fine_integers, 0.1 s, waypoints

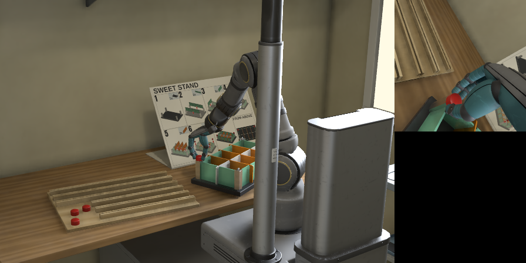R 487 -4 947, 0 0 -100, 92 39 0, 18, tips 13 21 105, 18 51 106, 3 52 105. Base. Camera -1020 942 1597, 81 -50 -30, -53 -85 0
48720,-387,94668,-17399,-26156,20,1765,1255,2145,10456,1790,5109,10554,336,5231,10519,0,0,0

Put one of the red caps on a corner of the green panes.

48705,-381,94672,-17526,-26125,-95,2424,1239,1851,10486,1790,5382,10589,331,5645,10531,34,43,3
